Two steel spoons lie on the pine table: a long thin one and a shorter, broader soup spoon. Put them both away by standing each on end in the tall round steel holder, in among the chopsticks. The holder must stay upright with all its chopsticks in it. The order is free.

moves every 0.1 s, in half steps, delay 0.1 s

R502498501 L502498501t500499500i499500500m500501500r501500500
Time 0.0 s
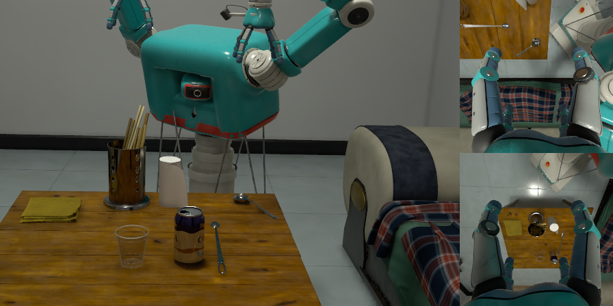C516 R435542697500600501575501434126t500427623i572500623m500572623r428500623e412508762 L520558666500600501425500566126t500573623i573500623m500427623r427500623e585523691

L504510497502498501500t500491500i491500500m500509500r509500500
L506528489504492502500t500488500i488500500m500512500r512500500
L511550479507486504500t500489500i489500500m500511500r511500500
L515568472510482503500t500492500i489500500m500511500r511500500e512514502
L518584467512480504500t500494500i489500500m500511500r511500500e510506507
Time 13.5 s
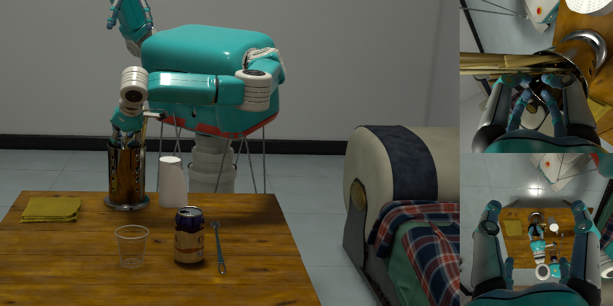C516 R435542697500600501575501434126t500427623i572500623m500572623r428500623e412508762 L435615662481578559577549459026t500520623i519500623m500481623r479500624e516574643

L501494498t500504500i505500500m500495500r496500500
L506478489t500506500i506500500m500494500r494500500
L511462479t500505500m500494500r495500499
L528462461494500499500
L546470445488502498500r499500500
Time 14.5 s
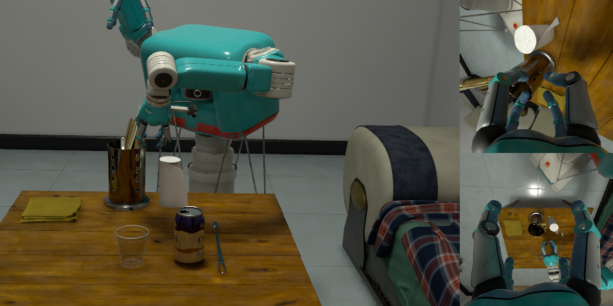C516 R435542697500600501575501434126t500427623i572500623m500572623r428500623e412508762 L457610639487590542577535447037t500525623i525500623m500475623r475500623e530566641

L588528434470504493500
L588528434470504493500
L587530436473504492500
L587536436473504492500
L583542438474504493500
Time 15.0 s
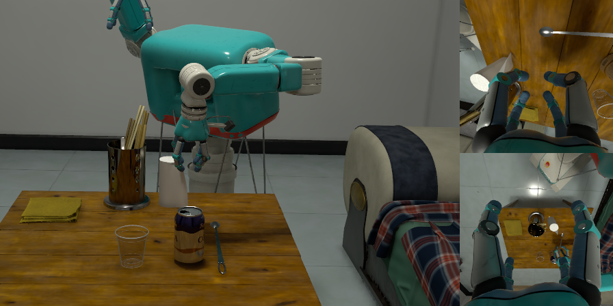C516 R435542697500600501575501434126t500427623i572500623m500572623r428500623e412508762 L481619620495598517577514437037t500525623i525500623m500475623r475500623e547564643

L575546445476504494500
L560548455480502496500
L534550475488502498500
L511548492
L502528501
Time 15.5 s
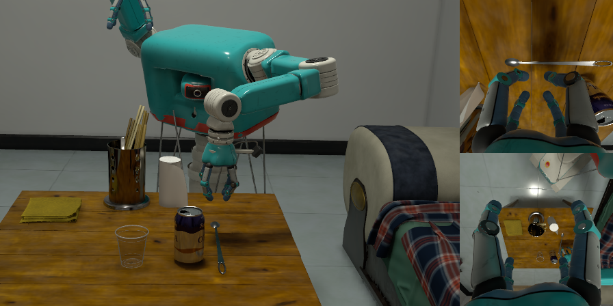C516 R435542697500600501575501434126t500427623i572500623m500572623r428500623e412508762 L497635608500600500575500434037t500525623i525500623m500475623r475500623e557567645

L502506501
hold
hold
L502518501
L504542500501502498500
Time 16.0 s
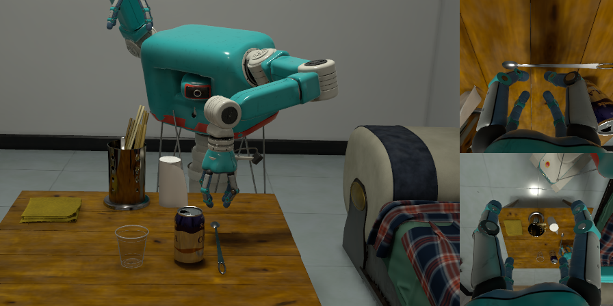C516 R435542697500600501575501434126t500427623i572500623m500572623r428500623e412508762 L497636607499600500575500434037t500525623i525500623m500475623r475500623e557567645

L504560500
L504566502e490522497
L502556501
L500540500
L502526501
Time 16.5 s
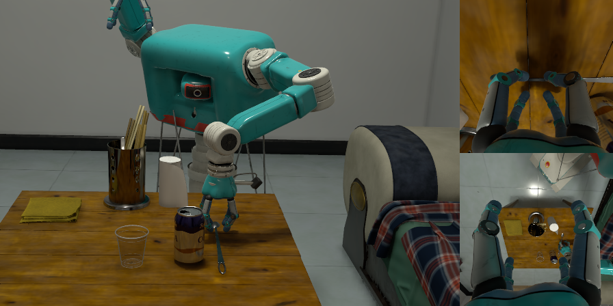C516 R435542697500600501575501434126t500427623i572500623m500572623r428500623e412508763 L498654607500600501574500433037t500525623i525500623m500475623r475500623e554574644

L502516501
L502506501
hold
hold
Lt500496500i495500500m500505500r505500500
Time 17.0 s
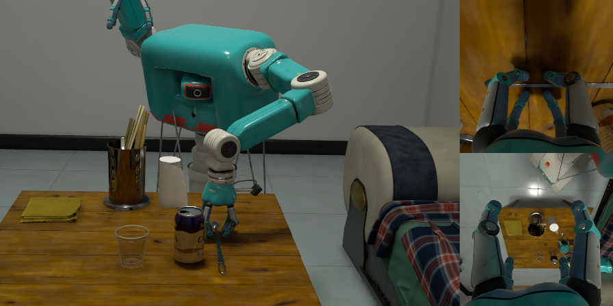C516 R435542697500600501575501434126t500427623i572500623m500572623r428500623e412508763 L498656607500600500574500433037t500525623i525500623m500475623r475500623e554575644

hold
Lt500496500r505500500
Lt500496500i495500500m500505500r506500500
L502500501t500496500i495500500m500505500r505500500
Lt500496500i495500500m500505500r505500500
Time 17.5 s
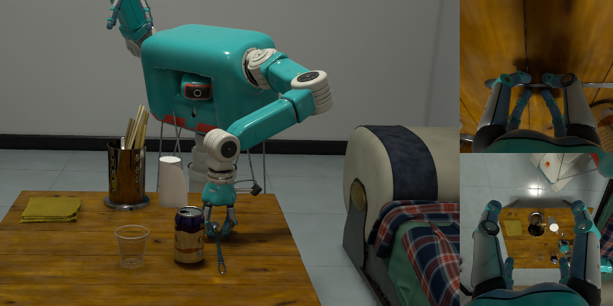C516 R435542697500600501575501434126t500427623i572500623m500572623r428500623e412508762 L498656607500600500574500433026t500520623i520500623m500480623r480500623e554575644

Lt500496500i495500500m500505500r506500500
Lt500496500i495500500m500505500r505500500
Lt500496500i495500500m500505500r505500500
Lt500496500i495500500m500505500r506500500
Lt500496500i495500500m500505500r506500500
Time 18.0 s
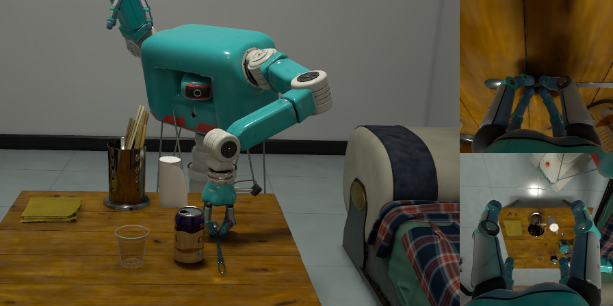C516 R435542697500600501575501434126t500427623i572500623m500572623r428500623e412508762 L498656607500600500574500433012t500513623i512500623m500488623r487500623e554575644

Lt500496500i495500500m500505500r506500500
Lt500496500i495500500m500506500r506500500
Lt500495500i499500499m500506499r501500499
Lt500495500i499500499m500501499
Lt500498499i494500497m500506497r507500497
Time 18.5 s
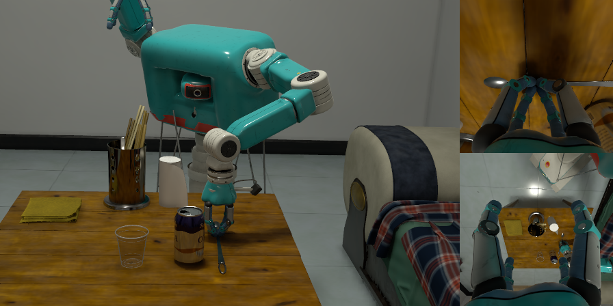C516 R435542697500600501575501434126t500427623i572500623m500572623r428500623e412508762 L498655607500600500574500433005t500509624i510500624m500491625r490500624e554575644

Lt500494496i487500494m500512493r513500494
Lt500490493i482500490m500518489r519500490
L504498502t500489493i480500488m500520488r521500488
L504490502
L502478501
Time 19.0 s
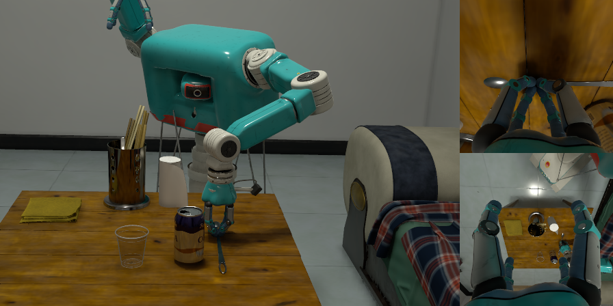C516 R435542696500600501575501434126t500427623i572500623m500572623r428500623e412508762 L498655607500600500574500433004t500509623i510500624m500491624r491500625e554575644

L499462502
L499452502
L502444501
L502444501
L501450503
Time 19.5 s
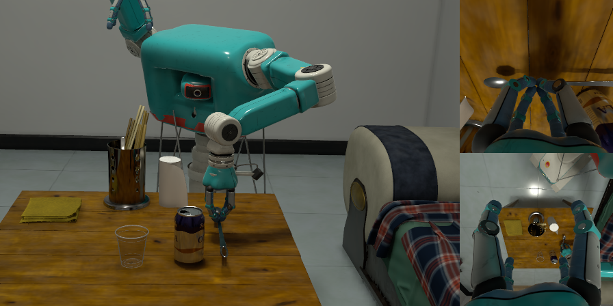C516 R435542697500600501575501434126t500427623i572500623m500572623r428500623e412508763 L498643608500600500574500433004t500509623i510500624m500491624r491500625e557569645

L500464500
L500482500
hold
hold
L496482516505498503500
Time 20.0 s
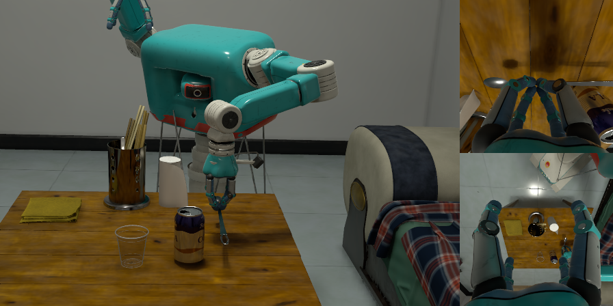C516 R435542697500600501575501434126t500427623i572500623m500572623r428500623e412508762 L498639607500600500574500433004t500509623i510500624m500491624r491500625e557568645

L489464533512494507500
L484446551518492510500
L480432562524488511500
L477422572529486513500
L476416578533486515500
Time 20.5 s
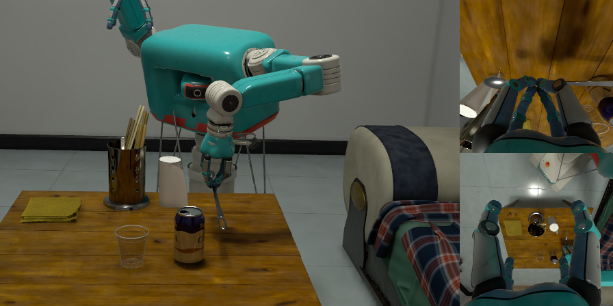C516 R435542697500600501575501434126t500427623i572500623m500572623r428500623e412508762 L493626620492598516579516441004t500509623i510500624m500491624r491500625e560564647

L474414582534484516500
L474414582534484516500
L471414580534484516500
L466414575534484516500
L455414567536484517500
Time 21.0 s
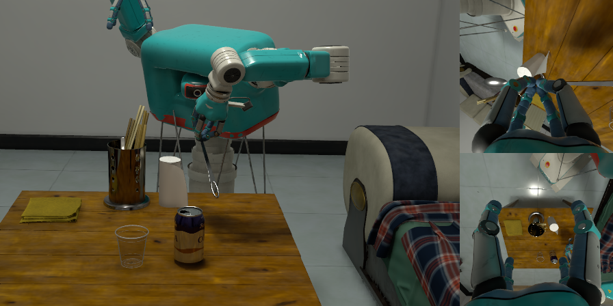C516 R435542697500600501575501434126t500427623i572500623m500572623r428500623e412508762 L485602642473586543582544463004t500509623i510500624m500491624r491500625e565558650

L444414558540482519500
L430418546540482519500e476500489
L420422534540482519500e461500484
L412426520540482519500e456510481
L407430511540482519500
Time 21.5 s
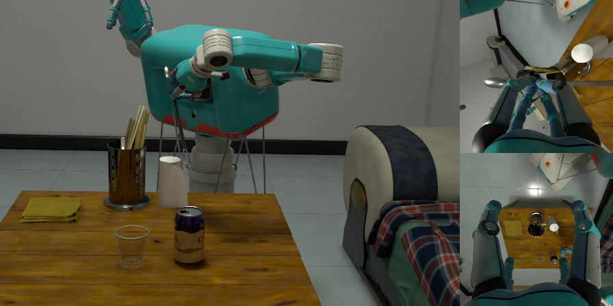C516 R435542697500600501575501434126t500427623i572500623m500572623r428500623e412508762 L465580656451560564576565498004t500509623i510500624m500491624r491500625e560556648

L404432509538480518500
L403434507538480518500
L410440506535482519500
L421450507530484516500
L442470507523488512500
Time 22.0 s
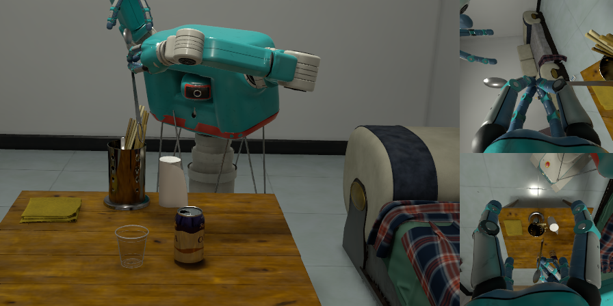C516 R435542696500600501575501434126t500427623i572500623m500572623r428500623e412508762 L437561658431524568560571537004t500509623i510500624m500491624r491500625e542562642

L463492505516492509500
L484500500
hold
L501498503
hold
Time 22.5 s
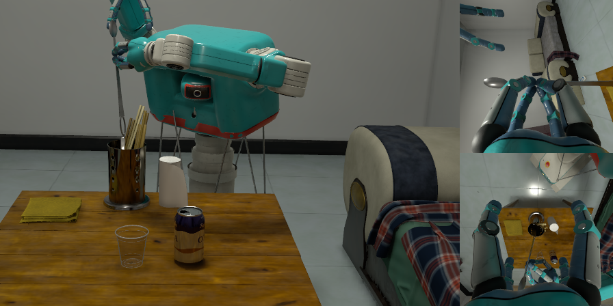C516 R435542697500600501575501434126t500427623i572500623m500572623r428500623e412508762 L431560658428516567556570544004t500509623i510500624m500491624r491500625e539565642

L502498501
hold
L503510499
L504532497
L503554495
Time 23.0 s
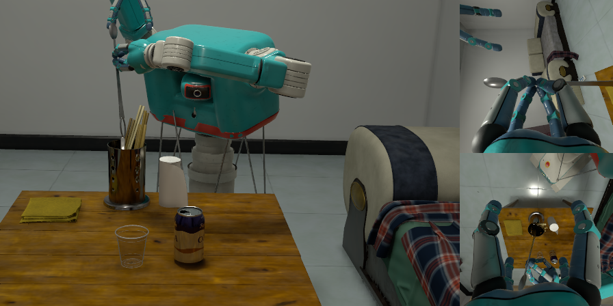C516 R435542697500600501575501434126t500427623i572500623m500572623r428500623e412508762 L432562658428516567556570544004t500509623i510500624m500491624r491500625e539565642

L505570491
L506580489
L506584489
L503582490
L503578490
